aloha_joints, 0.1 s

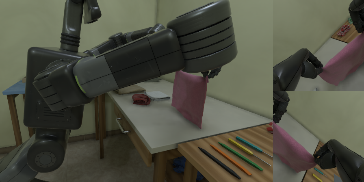R joints 126 36 -92 98 74 -73 57, 592 -101 1047, 17 3 -99, 97 17 17, 0, tips 15 41 124, 23 52 126, 2 49 126, -12 47 121, -28 49 110. L joints 131 36 -99 98 78 -68 57, 594 107 1048, 17 -3 -99, -97 17 -17, 0, tips 14 -38 124, 22 -49 125, 4 -51 125, -12 -47 121, -28 -49 109. Torso joints 172. Base. Camera 136 -632 1139, 27 93 -26, 96 -27 4
[2.289, 0.629, -1.723, 1.707, 1.359, -1.179, 0.995, 0.00, 0.014, -0.038, 0.124, 0.022, -0.049, 0.125, 0.004, -0.051, 0.125, -0.012, -0.047, 0.121, -0.028, -0.049, 0.109, 2.197, 0.623, -1.598, 1.710, 1.297, -1.266, 0.993, 0.00, 0.015, 0.041, 0.124, 0.023, 0.052, 0.126, 0.002, 0.049, 0.126, -0.012, 0.047, 0.121, -0.028, 0.049, 0.110, 0.172, 0.000, 0.000, 0.000]

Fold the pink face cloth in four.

[2.298, 0.646, -1.728, 1.754, 1.365, -1.189, 1.018, 0.00, 0.019, -0.070, 0.109, 0.018, -0.031, 0.117, 0.005, -0.042, 0.121, -0.012, -0.048, 0.121, -0.028, -0.049, 0.109, 2.215, 0.635, -1.615, 1.758, 1.305, -1.275, 1.024, 0.00, 0.019, 0.071, 0.108, 0.019, 0.032, 0.117, 0.005, 0.039, 0.121, -0.012, 0.047, 0.122, -0.028, 0.049, 0.110, 0.172, 0.000, 0.000, 0.000]
